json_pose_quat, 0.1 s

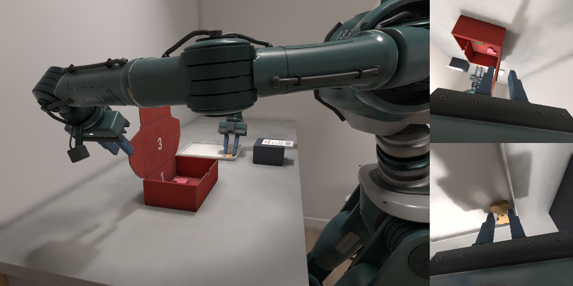R 444 -333 23, 2 42 -91, -100 5 0, 27. L 590 193 175, -5 -71 -70, 100 -2 -5, 28. Base. Camera 223 740 362, 25 -93 -27, -97 -26 0
{"right": {"position": [0.444, -0.333, 0.023], "rotation": [0.156, -0.672, 0.708, 0.149], "gripper": 0.027}, "left": {"position": [0.590, 0.193, 0.175], "rotation": [0.253, 0.651, 0.654, -0.291], "gripper": 0.028}, "base": [0.000, 0.000, 0.000]}

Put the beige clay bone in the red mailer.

{"right": {"position": [0.444, -0.333, 0.022], "gripper": 0.024}}
